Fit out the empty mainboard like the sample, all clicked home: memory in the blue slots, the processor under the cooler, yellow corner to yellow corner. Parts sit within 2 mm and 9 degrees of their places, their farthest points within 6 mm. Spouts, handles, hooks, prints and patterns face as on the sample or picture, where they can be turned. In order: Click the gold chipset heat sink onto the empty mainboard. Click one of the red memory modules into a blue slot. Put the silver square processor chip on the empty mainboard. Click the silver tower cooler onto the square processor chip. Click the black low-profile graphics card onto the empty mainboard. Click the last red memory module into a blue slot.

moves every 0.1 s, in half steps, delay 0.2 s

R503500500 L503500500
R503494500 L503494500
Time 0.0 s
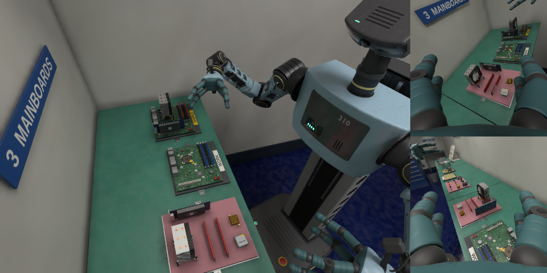C546 R501628418485517403402511517112t519434631i519566631m481566631r481434631e567668480 L550621295423518562563536568112t519566631i519434631m481434631r481566631e634668291

R503482500e500482500 L503482500e500482500
R501462502e500464500 L501464502e500464500
R501444502e498448501 L501444502e499446498
R503432500e492440503 L503432500e497438495
R503430500e492440503 L503430500e495438493
R503438500e497442502 L503438500e498442497
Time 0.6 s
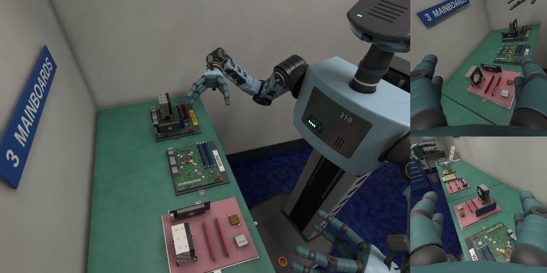C546 R501624418485517403402511517112t519434631i519566631m481566631r481434631e567664480 L550617295423518562564536568112t519566631i519434631m481434631r481566631e634663291

R503444500e500444500 L501444502e500444500
R503446500e502444499 L501444502e501444502
R503446500e503444498 L503446500e502444503
R503456500e508448497 L503456500e504450509
hold
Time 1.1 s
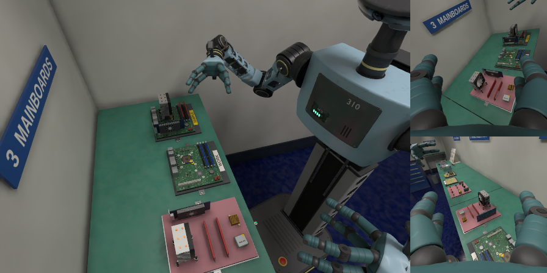C546 R501611418485517403402511517112t519434631i519566631m481566631r481434631e566652481 L550604295423518562564536568112t519566631i519434631m481434631r481566631e634651290

R501488502
hold
hold
hold
hold
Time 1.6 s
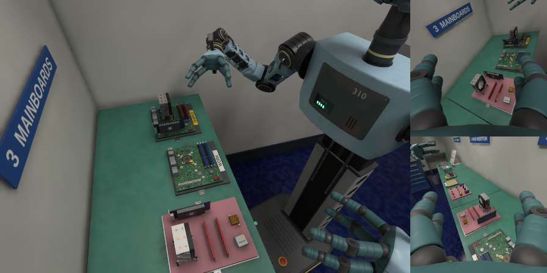C546 R501606418485517403402511517112t519434631i519566631m481566631r481434631e567645480 L550599294423518562564536568112t519566631i519434631m481434631r481566631e634645291

hold
B500503498
R503498500 B501512493
B503526486
B506539478
B507549472
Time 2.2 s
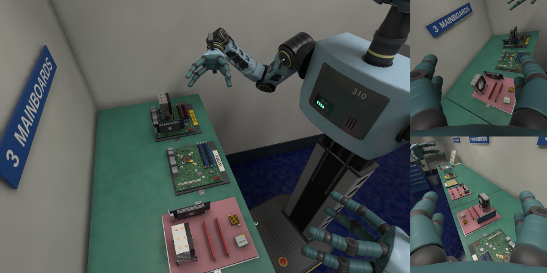C546 R501606418484517403402511518112t519434631i519566631m481566631r481434631e568645479 L549599294424518562564536568112t519566631i519434631m481434631r481566631e634645289

B508557468
B509561466
B509562465
B508558467
B507552471
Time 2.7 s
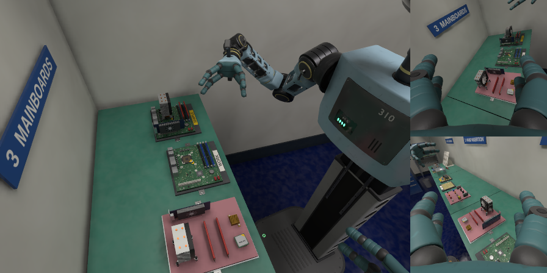C546 R513606404474517405405511528112t519434631i519566631m481566631r481434631e585645459 L549599276430518570570536561112t519566631i519434631m481434631r481566631e632645264

B506543476
B504532482
B502518489
hold
hold
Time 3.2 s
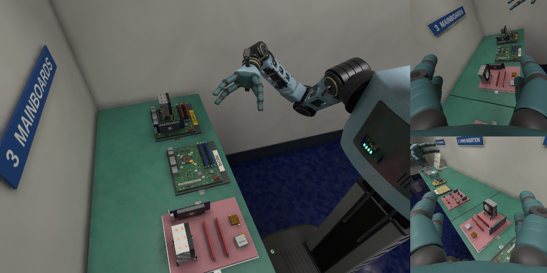C546 R523606389465517408408511537112t519434631i519566631m481566631r481434631e600645438 L546599258438518576576536554112t519566631i519434631m481434631r481566631e627645239

L501496509
hold
hold
hold
hold
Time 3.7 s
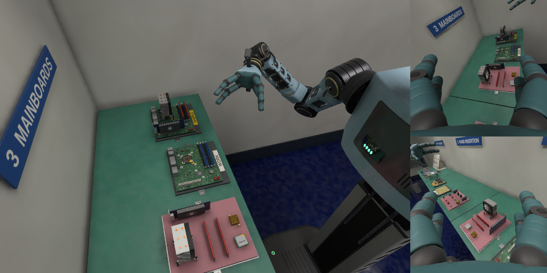C546 R523606391464517408408511538112t519434631i519566631m481566631r481434631e601645437 L545599260438518576577536553112t519566631i519434631m481434631r481566631e627645238

hold
hold
hold
R499496496495500496500
R495490489486502488500
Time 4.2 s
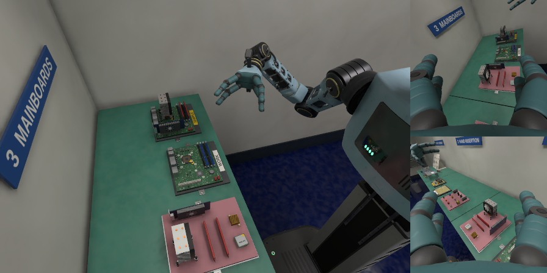C546 R523606390464517408408511538112t519434631i519566631m481566631r481434631e601645437 L545599259438518576577536554112t519566631i519434631m481434631r481566631e627645237

R490484483475504476500
R484478474463506465500
R477470467451506452500
R471464462436506438500
R465458458424502421500e494504495
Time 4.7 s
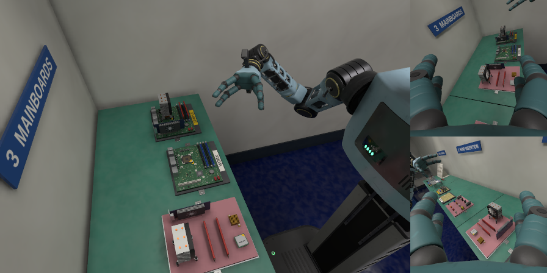C546 R521604388464511407411525537112t519434631i519566631m481566631r481434631e600646436 L545599259438518576577536554112t519566631i519434631m481434631r481566631e627645237

R460456457412498408500
R454456456403494395500
R447460460392488383500
R442468463382480373500
R435480468374474364500e490512483
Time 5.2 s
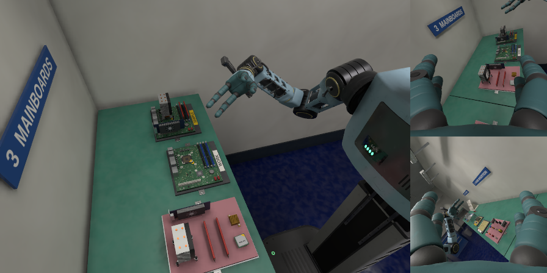C546 R514595379462483409441580510112t519434631i519566631m481566631r481434631e598647435 L545599259438518576577536554112t519566631i519434631m481434631r481566631e627645237

R430496471367466359500e489514481
R429516472362460355500e489514481
R427536473357458354500e490512483
R431560473352458355500e491510484
R437582471351460356500
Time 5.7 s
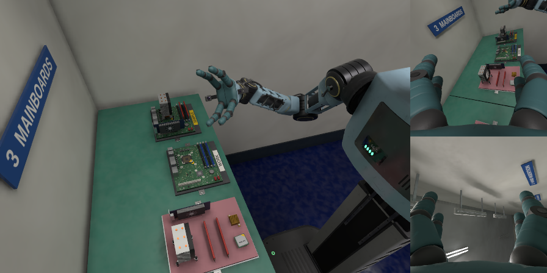C546 R500591373446455429528570435112t519434631i519566631m481566631r481434631e596649432 L545599259438518576577536554112t519566631i519434631m481434631r481566631e627645237

R447604467350464362500e492506489
R456622463354470368500e492506489
R471634459357480376500e491506487
R487640458366490384500e491504491
R503640459377498393500e489502495
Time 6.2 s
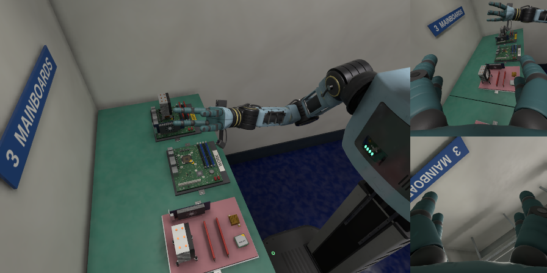C546 R487607367418464455557443441112t519434631i519566631m481566631r481434631e594651429 L545599259438518576577536554112t519566631i519434631m481434631r481566631e627645237

R517636461389504403500e490502497
R526626464404510414500e490502497
R534614468417514424500e490502497
R536598474432518436500e492500496
R535582480446516448500e493500497
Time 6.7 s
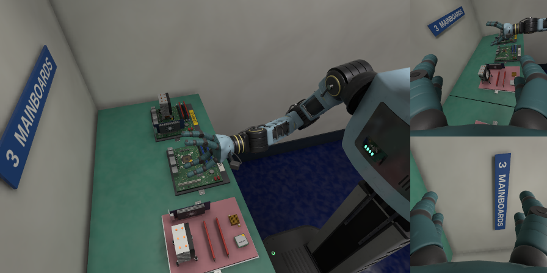C546 R486635359405500470495401516112t519434631i519566631m481566631r481434631e593652426 L545599259438518576577536554112t519566631i519434631m481434631r481566631e627645237

R528562485459514460500e493500497
R522542489473510473500e494500499
R514522495484506484500e494500499
hold
hold
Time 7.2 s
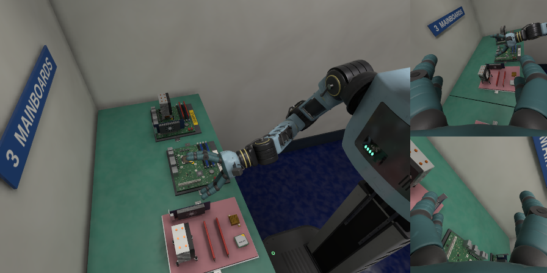C546 R492652355406524476467421552112t519434631i519566631m481566631r481434631e593652426 L545599259438518576577536554112t519566631i519434631m481434631r481566631e627645237

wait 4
R502498503
hold
hold
hold
R507508500494504495500t500507500i500493500m500493500r500507500
R512518496489506488500t500512500i500488500m500488500r500512500
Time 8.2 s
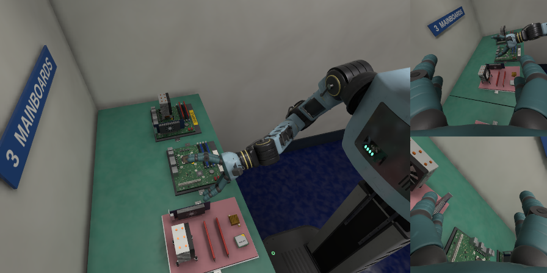C546 R493653355406526476465424555112t519434631i519566631m481566631r481434631e593652426 L545599259438518576577536554112t519566631i519434631m481434631r481566631e627645237

R520532490482510481500t500511500i500489500m500489500r500511500
R526542489475512476500t500511500i500489500m500489500r500511500
R531552485472514471500t500511500i500489500m500489500r500511500
R537556483468516469500t500511500i500489500m500489500r500511500
R540556481470518468500t500511500i500489500m500489500r500511500e534514461
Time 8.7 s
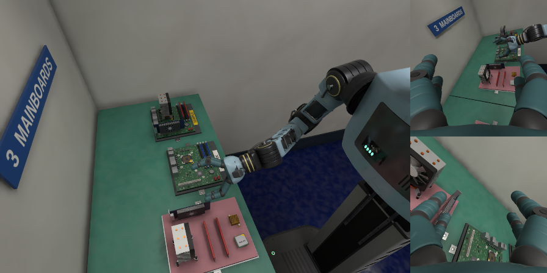C546 R495657354408532478461432562090t519447631i519554632m481554631r481446631e595654423 L545599259438518576577536554112t519566631i519434631m481434631r481566631e627645237

R543556481470518468500t500511500i500490500m500489500r500511500
R545554480471520466500t500511500i500489500m500489500r500511500
R549554480470520465500t500505500i500489500m500489500r500511500
R551554478470522465500t500505500i500496500m500496500r500504500
R553552477471522466500i500495499m500495499r500505499
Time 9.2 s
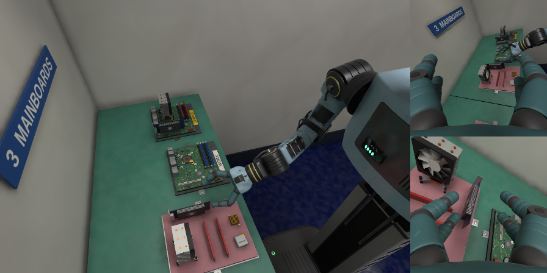C546 R504670349415549480458458581054t519466631i519536632m481536632r481464632e603657415 L545599259438518576577536554112t519566631i519434631m481434631r481566631e627645237

R556550475471524466500t500511498i500485497m500485497r500515497
R557546474474524467500t500502500i500497500m500497500r500503500
R557544477476524466500t500499500e537500456
R554540479478522469500m500505501r500495501
R546532482481518474500
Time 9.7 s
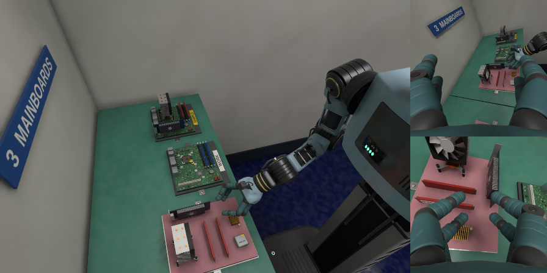C546 R515680344425564482465485592036t519473631i519526631m481526631r481474631e612658405 L545599259438518576577536554112t519566631i519434631m481434631r481566631e627645237

R538524485486514480500i500501500
R526514491
R515508497495504493500
R506502501
hold
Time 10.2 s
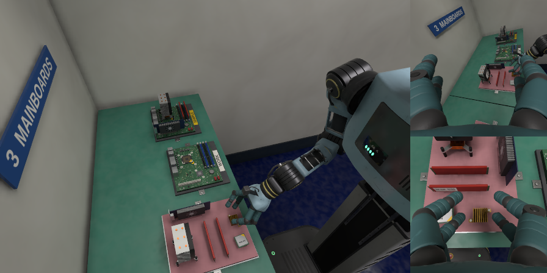C546 R523686341434573483474499597042t519470631i519529631m481529631r481471631e618658399 L545599258438518576577536554112t519566631i519434631m481434631r481566631e627645237

hold
R496512505
R492526506500498500500
R487540507
R486546505
R488542504
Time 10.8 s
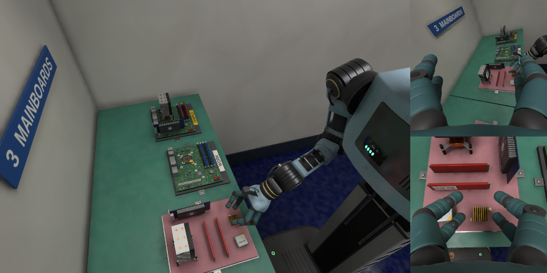C546 R523688341434573482474500597043t519470631i519529631m481529631r481471631e618658399 L545599259438518576577536554112t519566631i519434631m481434631r481566631e627645237

R492534503
R497520502
hold
hold
hold
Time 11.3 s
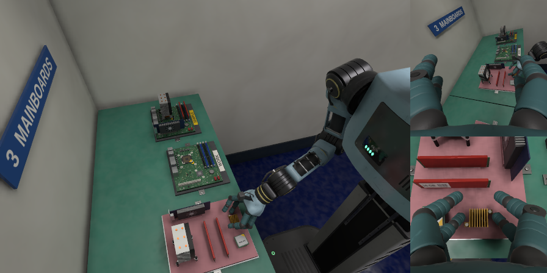C546 R520696341434573482473500596043t519470631i519529631m481529631r481471631e616658399 L545599259438518576577536554112t519566631i519434631m481434631r481566631e627645237

R501500502t500506500i500494500m500494500r500506500
Rt500503499i500495499m500495499r500505499
R500500500t500513496i500480494m500480494r500520494
Rt500505500i500495500m500495500r500505500
Ri500497501m500501501r500499501
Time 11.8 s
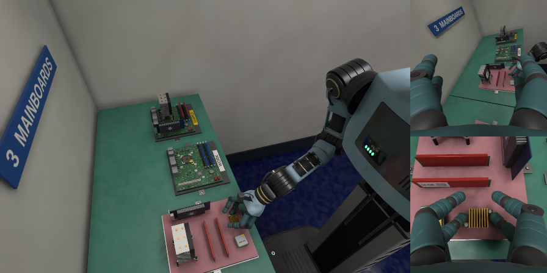C546 R520696341434573482473500596034t519475631i519525631m481525631r481475631e616658399 L545599259438518576577536554112t519566631i519434631m481434631r481566631e627645237

Rt500501502i500501502m500503501r500497501
Rt500504499i500493498m500492498r500508498
Rt500516494i500475489m500473489r500527489
Rt500526487i500462477m500459477r500541477
Rt500523487i500467476m500457473r500542473
R502498503t500490505i500516507m500498501r500502501
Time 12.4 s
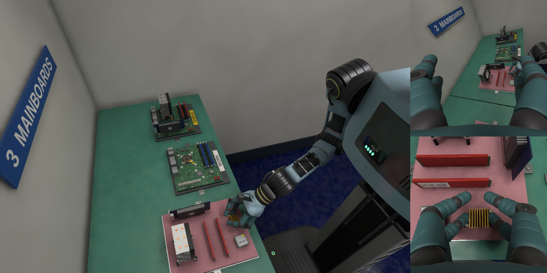C546 R520696341434573482473500596009t519485629i519511628m481521630r481480630e616658399 L545599259438518576577536554112t519566631i519434631m481434631r481566631e627645237

R502488503t500489505i500518507m500497501
R501476504e495502506
R493458515m500495500r500504500
R483446532t500499500m500494499r500506499
R463444561
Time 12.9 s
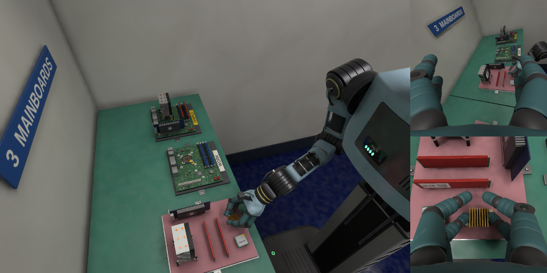C546 R520695341434573482473500596013t519484631i519513629m481521632r481479632e616658399 L545599259438518576577536554112t519566631i519434631m481434631r481566631e627645237

R447450587m500493498r500507499
R435464608t500501500i500499500r500508498e456498563
R430476619m500492498
R426488624m500492497r500509497
R425494625m500491497
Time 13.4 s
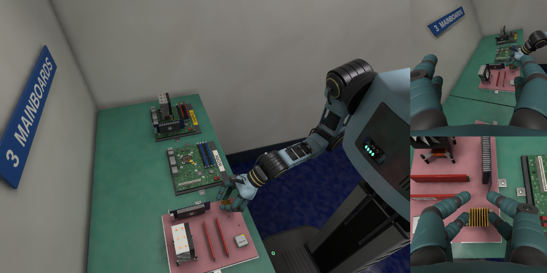C546 R514686351435573482473500596021t519481631i519519631m481521632r481479632e611658405 L545599258438518576577536554112t519566631i519434631m481434631r481566631e627645237

R426502624r500510497e456480569
R427506621m500490497e456478566
R432516615501500502500r500511497
R440524602m500489496
R457534575r500512496
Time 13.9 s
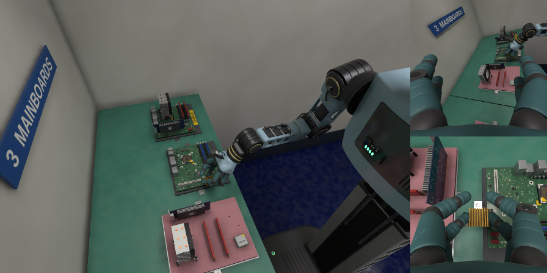C546 R498685377435573481473500596019t519482631i519518631m481521632r481479632e602655419 L545599259438518576577536554112t519566631i519434631m481434631r481566631e627645237

R475538547500500500500m500488496
R489530525
Rm500487496r500513495
hold
Rm500486495r500514495
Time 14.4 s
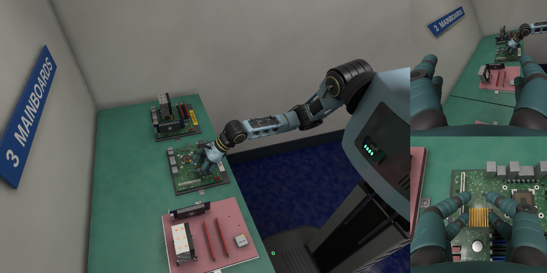C546 R489691391435573481473500596019t519482631i519518631m481521632r481479632e597653425 L545599259438518576577536554112t519566631i519434631m481434631r481566631e627645237

hold
Rm500485495
Rr500515495
R503500500
R504502499500502503500m500484495r500516495
R504504499
R504508499m500483494r500517494
R503512500
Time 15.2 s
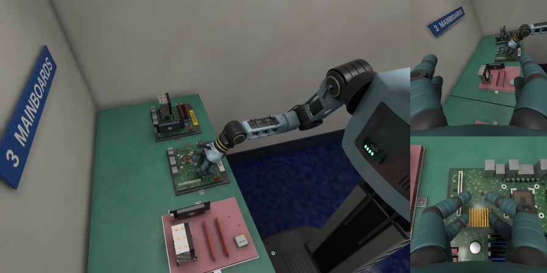C546 R489692392434573481473500596019t519482631i519518631m481521632r481480631e598653425 L545599259438518576577536554112t519566631i519434631m481434631r481566631e627645237

R503516500m500482494r500518494
R503518500
R500520500
R499526498m500481493r500519493
R496536498
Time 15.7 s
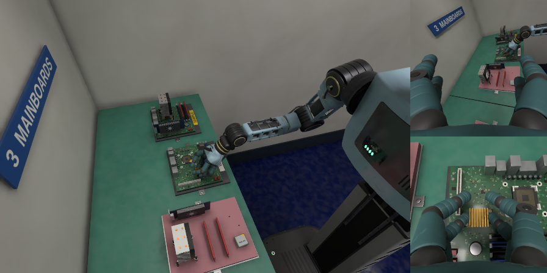C546 R489694392434573482474500596019t519482631i519518631m481520632r481480632e599653424 L545599259438518576577536554112t519566631i519434631m481434631r481566631e627645237

R494544499m500480493r500519493
R493538500m500479493r500519493
hold
R496526501m500478493
R492506503500500500500t500499500i500501500m500478494r500518494
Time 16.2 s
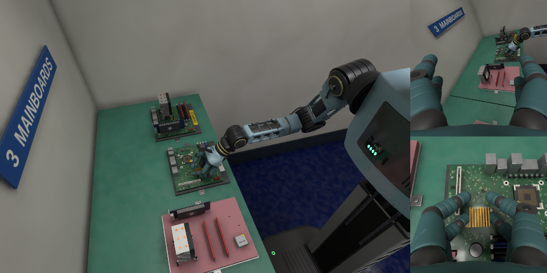C546 R489696391432572482474499597019t519482631i519518631m481521631r481481631e598654423 L547598258438518576576536554112t519566631i519434631m481434631r481566631e627645238

hold
Rm500477494
Rr500519494
Rm500478493r500520494
R494506499
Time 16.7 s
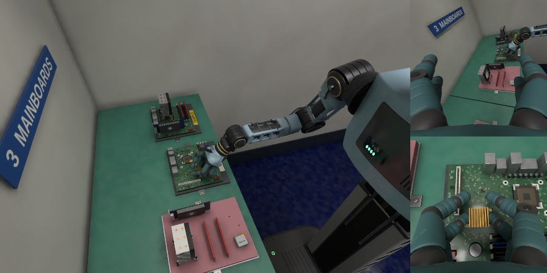C546 R489696392433572483474499597021t519481631i519518631m481520631r481480631e599654423 L546599259438518576576536553112t519566631i519434631m481434631r481566631e627645237

R496504501
R496502501r500521493
R498502501m500478492
R498500501r500522493
R501500502
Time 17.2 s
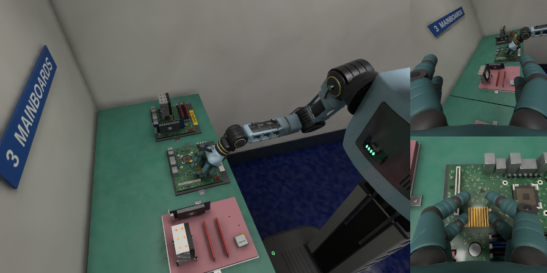C546 R489696392433572483474499597021t519481631i519519631m481520632r481479632e599654423 L546599259438518576576536554112t519566631i519434631m481434631r481566631e627645237

R501498502r500522492
R501496502500500500500r500523492
R500492500499500498500m500477491r500523491
R500490500
R500492500499500498500
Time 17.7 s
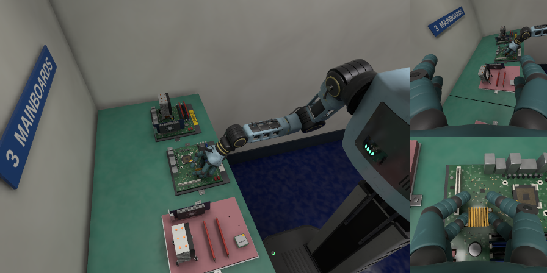C546 R489695392433572482474499597021t519481631i519519631m481520632r481479632e599654423 L545599259438518576577536554112t519566631i519434631m481434631r481566631e627645237

R500492500
Rr500524490
hold
Rm500477490
Rt500493500i500507500m500483492r500518491
Rm500485492r500517491
R501490502i500506500m500486492r500516491
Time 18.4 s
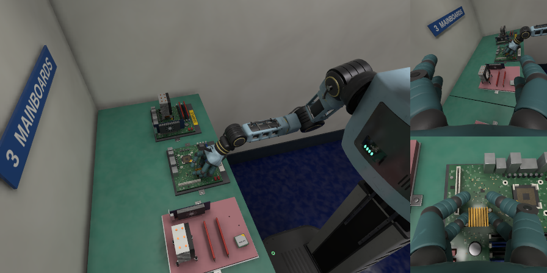C546 R489695392434573482474500597021t519481631i519519631m481520632r481479632e599654424 L545599259438518576577536554112t519566631i519434631m481434631r481566631e627645237

R503470500m500487493r500515492
R505446494500494497500m500488494r500514493
R512424469503476490500m500489495r500513494
R521420440508456480500m500501500r500500501
R529432410514436471500m500513504r500487505e413466540
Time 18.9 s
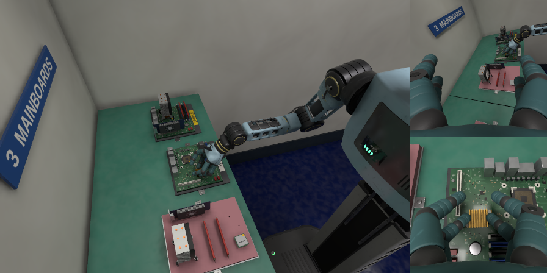C546 R489692392434572482474500596035t519474631i519525631m481515628r481485627e599653424 L545599259438518576577536554112t519566631i519434631m481434631r481566631e627645237

R535450391518424467500m500515505r500485506e394466527
R540468383523418467500r500488504
R541478382527414469500m500506502
R542486384531414471500
R542492384533414474500
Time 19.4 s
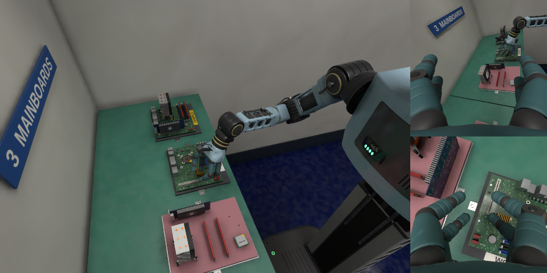C546 R494680375457584468439499579035t519474631i519526631m481523630r481477630e583648430 L545599259438518576577536554112t519566631i519434631m481434631r481566631e627645238

R541498382535414477500 L503500500
R540502381537414483500
R542506377539414489500
R541512375540418494500
R542524379538424498500
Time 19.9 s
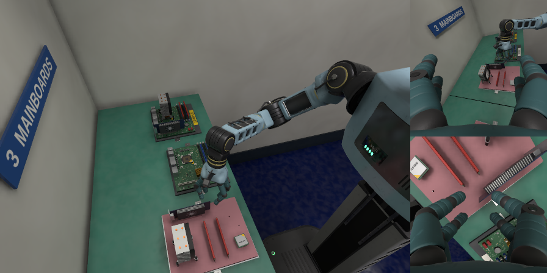C546 R503679351491596474405500532035t519474631i519526631m481526631r481474631e561644417 L545599259438518576576536554112t519566631i519434631m481434631r481566631e627645238

R538536394533432501500
R529546423524448503500
R517548456514466502500
R509534481507482503500
R504520495
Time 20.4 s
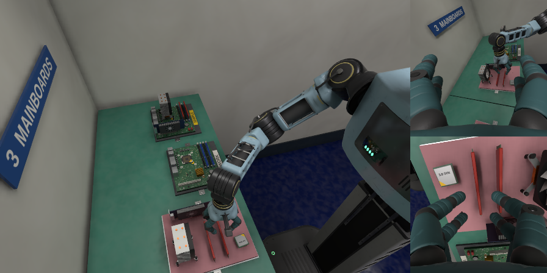C546 R511684329501600497402500481035t519474631i519526631m481526631r481474631e550641395 L545599258438518576576536554112t519566631i519434631m481434631r481566631e627645238

R503506500
hold
hold
R503510500
R502522499
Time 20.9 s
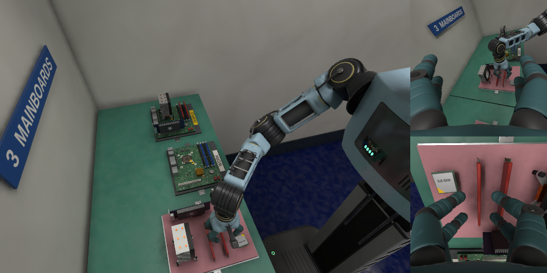C546 R512689326500600500404500473035t519474631i519526631m481526631r481474631e550641392 L545599259438518576577536554112t519566631i519434631m481434631r481566631e627645238

R502532499
R502534499
R500532500
R501524502
R501516502
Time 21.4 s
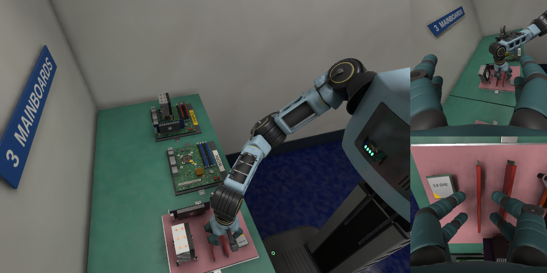C546 R512694326500600500404500473035t519474631i519526631m481526631r481474631e551641391 L545599259438518576577536554112t519566631i519434631m481434631r481566631e627645238

hold
hold
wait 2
R501498504t500505500i500495500m500495500r500505500
hold
Rt500505500m500495500r500506500
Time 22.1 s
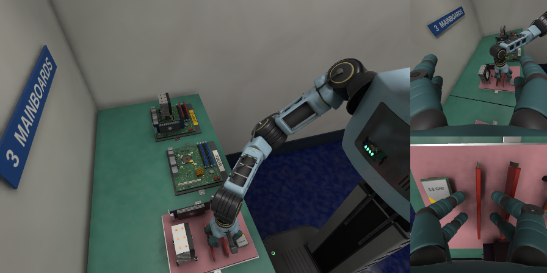C546 R512697325500600500404500473035t519474631i519526631m481526631r481474631e552642391 L545599259438518576577536554112t519566631i519434631m481434631r481566631e627645238

Rt500505500i500495500m500495500r500506500
Rt500505500i500495500m500495500r500506500
Rt500505500m500495500r500506500
Rt500505500i500495500m500495500r500506500
Rt500505500i500495500m500495500r500506500
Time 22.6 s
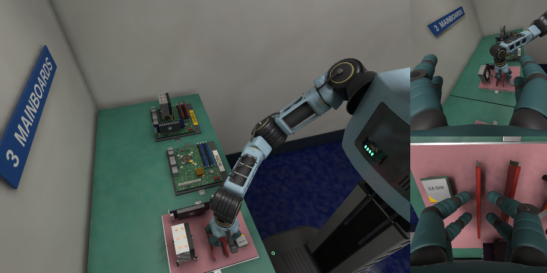C546 R512696326500600500404500473020t519482631i519519631m481519631r481482631e552642391 L545599259438518576577536554112t519566631i519434631m481434631r481566631e627645238

Rt500505500m500495500r500506500
Rt500505500i500495500m500495500r500506500
Rt500505500i500495500m500495500r500506500
Rt500505500m500495500r500505500
Rt500501500i500499500m500498500r500503499
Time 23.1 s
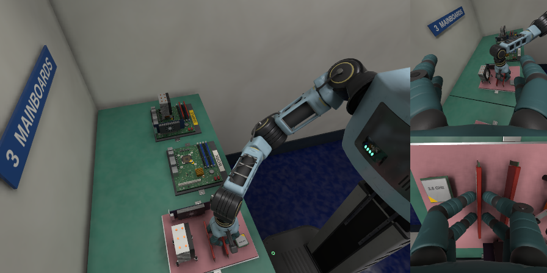C546 R512696326500600500404500473007t519490631i519513631m481512631r481490631e552642391 L545599259438518576577536554112t519566631i519434631m481434631r481566631e627645238

Rt500511494i500483491m500482491r500519490
Rt500522486i500468478m500467477r500533476
Rt500528480i500460467m500459465r500541464
R501494502i500461469m500460467r500540466
R501482502t500526482
R501466509
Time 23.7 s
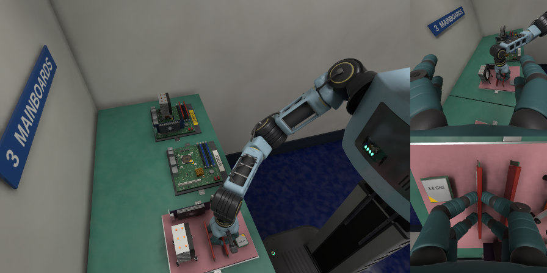C546 R512697326500600500404500473000t519494630i519509630m481509631r481494631e552642391 L545599259438518576577536554112t519566631i519434631m481434631r481566631e627645238

R505450521
R512446548
R520456584
R525472615
R522486634502500499500
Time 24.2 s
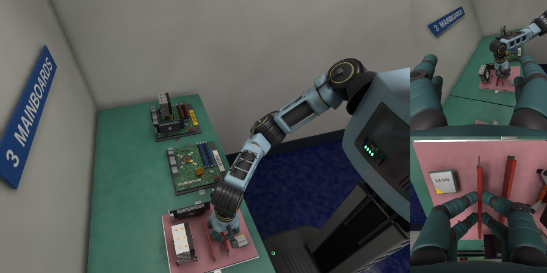C546 R512690328500600500404499473000t519494630i519509630m481509631r481494631e551642394 L545599258438518576577536554112t519566631i519434631m481434631r481566631e627645238

R515494642
R507498645503500498500e532476617
R497500644
R490500645504500499500
R485500644
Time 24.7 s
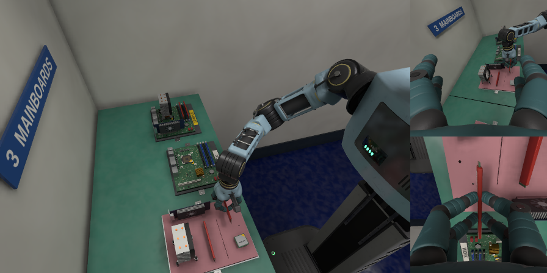C546 R515687353499600500404499473000t519494630i519509630m481509631r481494631e557641417 L545599259438518576577536553112t519566631i519434631m481434631r481566631e627645238

R479500643
R473500642
R467498639503500500500t500525484m500460467
R460498637
R451498631
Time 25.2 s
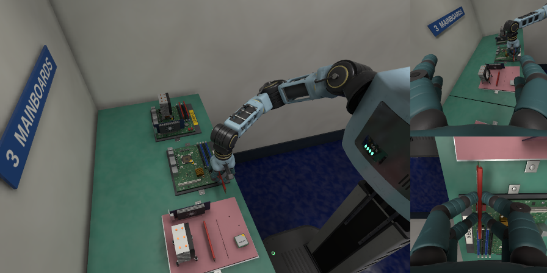C546 R512687381500600501404500473000t519494630i519509630m481509631r481494631e564632437 L545599259438518576577536554112t519566631i519434631m481434631r481566631e627645238

R445500623503500500500
R440500612
R446506590
R462516564
R477518536
